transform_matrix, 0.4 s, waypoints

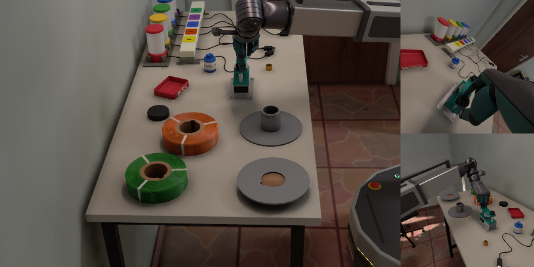R 696 51 112, 2 1 -100, 2 -100 -1, 12, tips 13 25 122, 15 66 123, 6 36 87, -9 32 79, -18 32 70. Base. Camera 756 1606 954, 4 -82 -57, -100 0 -6
matrix: 1.000 0.021 0.021 0.696 0.021 -1.000 0.006 0.051 0.021 -0.005 -1.000 0.112; gripper: 0.012; thumb: 0.013 0.025 0.122; index: 0.015 0.066 0.123; middle: 0.006 0.036 0.087; ring: -0.009 0.032 0.079; little: -0.018 0.032 0.070
base: 0.000 0.000 0.000

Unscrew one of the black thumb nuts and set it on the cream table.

matrix: 0.995 0.099 0.006 0.696 0.099 -0.995 0.005 0.051 0.006 -0.005 -1.000 0.111; gripper: 0.000; thumb: 0.017 0.047 0.114; index: 0.018 0.049 0.118; middle: 0.007 0.033 0.080; ring: -0.009 0.030 0.073; little: -0.016 0.031 0.064
base: -0.001 0.000 0.000
